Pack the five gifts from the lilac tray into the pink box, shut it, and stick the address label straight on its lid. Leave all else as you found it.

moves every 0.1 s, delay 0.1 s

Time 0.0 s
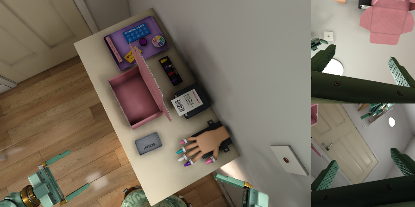C577 R537639222406507534466466412110e596641131 L439666239584509553448487585110e415648142

hold
B500502497
B500509490
B500517479
B500526468
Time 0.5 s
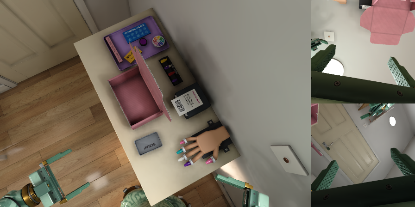C577 R537639222407507535465466413110e594641131 L440666240585509551450487586110e414648143

B500533459
B501539452
B501544446
B501547442
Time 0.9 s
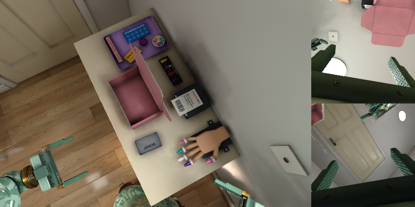C577 R533639219412507547454466418110e581641122 L439666250591509540461487591110e403648156

B502549440
B502549440
B501547442
B501544446
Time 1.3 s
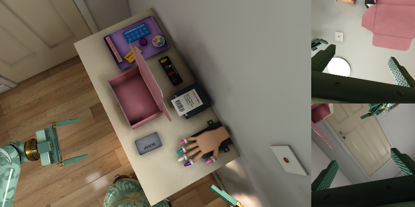C577 R528639217422507562440466428110e559641113 L441667265597509523478487597110e389648177

B501539452
B501533459
B500526468
B500518478
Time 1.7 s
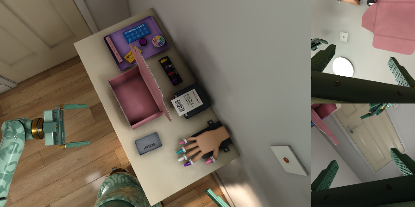C577 R525639216431507572431466437110e539641109 L445667275599509510491487599110e381648197

B500509489
B500504496
B500505496
B501511493
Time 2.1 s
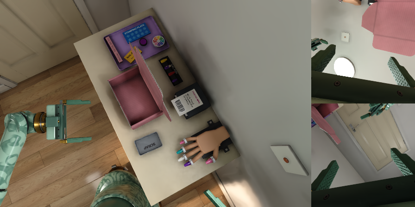C577 R524639216433507574429466439110e533641108 L446666277599509507495487599110e379648203

B502517489
B502522485
B502527481
B503531477
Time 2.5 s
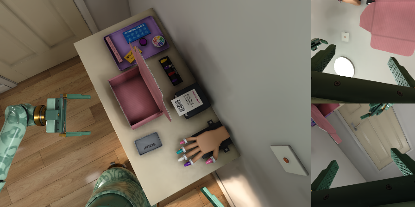C577 R521639219436507576426466441110e527641110 L445667283600509503498487599110e376648210

B504536474
B505540471
B505544469
B505548466
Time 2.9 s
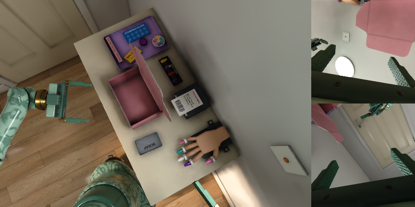C577 R515639224442507581422466447110e514641115 L445666294599509495506487599110e370648226

B505551464
B506553462
B507555461
B507556460
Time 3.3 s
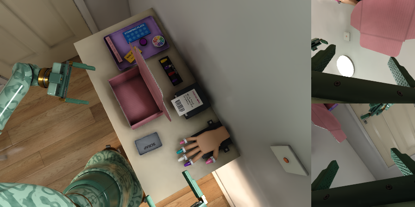C577 R507639233451507587417466456110e495641124 L445666309598509484517487598110e364648249

B507557459
B507558459
B507558459
B507557459
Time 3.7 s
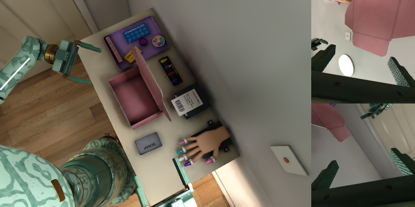C577 R500639243462507592412466467110e475641137 L448666327596509472529487595110e360648277

B507556460
B506555461
B506553463
B506550464
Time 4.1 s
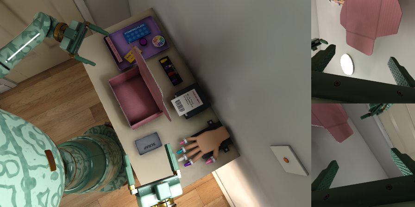C577 R495639254474507596409466477110e456641152 L453667344592509461540487591110e359648304

B505546467
B504543469
B504539472
B504535475
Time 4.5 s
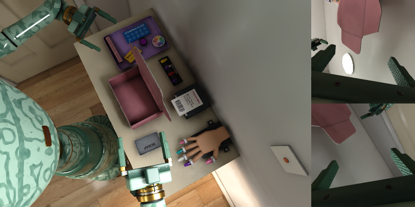C577 R491639263483507598407466486110e442641165 L458667356588509452548487587110e361648327

B503530479
B503526482
B502521485
B501515489
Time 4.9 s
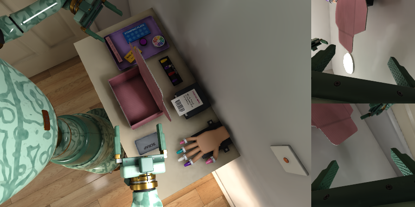C577 R489639270489507599406466492110e434641176 L462667365584509447554487584110e364648342

B501509493
hold
hold
hold
